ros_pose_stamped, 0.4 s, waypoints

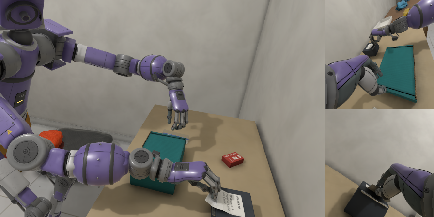R 815 -162 108, 72 3 -69, 69 3 72, 0, tips 15 41 123, 21 53 125, 4 54 124, -12 50 121. L 642 107 141, -11 -2 -99, -63 78 5, 30, tips 15 -24 125, 21 -69 126, 4 -69 125, -12 -70 122. Base. Camera 742 -653 591, -17 88 -45, 97 22 8
right_pose: {position: {x: 0.8154, y: -0.1620, z: 0.1081}, orientation: {x: 0.637, y: 0.663, z: 0.285, w: 0.272}}
right_gripper: {position: 0.0000}
right_thumb: {thumb_x: 0.0149, thumb_y: 0.0408, thumb_z: 0.1232}
right_index: {index_x: 0.0209, index_y: 0.0526, index_z: 0.1248}
right_middle: {middle_x: 0.0044, middle_y: 0.0544, middle_z: 0.1244}
right_ring: {ring_x: -0.0121, ring_y: 0.0503, ring_z: 0.1207}
left_pose: {position: {x: 0.6421, y: 0.1072, z: 0.1408}, orientation: {x: 0.334, y: -0.941, z: -0.008, w: 0.057}}
left_gripper: {position: 0.0300}
left_thumb: {thumb_x: 0.0149, thumb_y: -0.0244, thumb_z: 0.1245}
left_index: {index_x: 0.0212, index_y: -0.0694, index_z: 0.1259}
left_middle: {middle_x: 0.0042, middle_y: -0.0694, middle_z: 0.1252}
left_ring: {ring_x: -0.0121, ring_y: -0.0700, ring_z: 0.1217}
base: {forward: 0.0000, left: 0.0000, turn_left: 0.000}

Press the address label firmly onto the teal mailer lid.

right_pose: {position: {x: 0.8235, y: -0.1607, z: 0.1606}, orientation: {x: 0.616, y: 0.643, z: 0.329, w: 0.315}}
right_thumb: {thumb_x: 0.0159, thumb_y: 0.0491, thumb_z: 0.1205}
right_index: {index_x: 0.0202, index_y: 0.0470, index_z: 0.1226}
right_middle: {middle_x: 0.0044, middle_y: 0.0520, middle_z: 0.1235}
right_ring: {ring_x: -0.0121, ring_y: 0.0504, ring_z: 0.1212}
left_pose: {position: {x: 0.6421, y: 0.1073, z: 0.1409}, orientation: {x: 0.334, y: -0.941, z: -0.008, w: 0.057}}
left_gripper: {position: 0.0302}
left_thumb: {thumb_x: 0.0147, thumb_y: -0.0243, thumb_z: 0.1245}
left_index: {index_x: 0.0212, index_y: -0.0688, index_z: 0.1258}
left_middle: {middle_x: 0.0044, middle_y: -0.0701, middle_z: 0.1252}
left_ring: {ring_x: -0.0121, ring_y: -0.0698, ring_z: 0.1217}
base: {forward: 0.0001, left: 0.0000, turn_left: 0.000}
